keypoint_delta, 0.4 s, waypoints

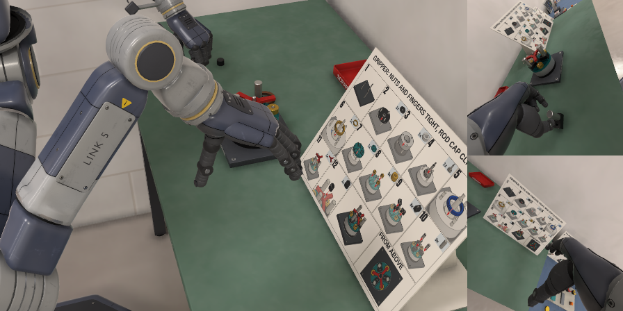R 3 538 620, 0 100 0, 96 0 28, 96, tips 15 -12 123, 21 106 124, 4 106 125, -13 107 122, -28 104 102. L -116 790 1277, 2 100 -2, -76 3 65, 16, tips 15 -25 124, 16 -69 126, 6 -44 74, -10 -40 66, -22 -39 60. Base. Camera 865, -1 64 77, 100 2 0

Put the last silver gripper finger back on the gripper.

R500500500500500501500500501t500500500 L499516500504500498497500503t500499500i500500500m500500500r500500500l500500500 B500500500
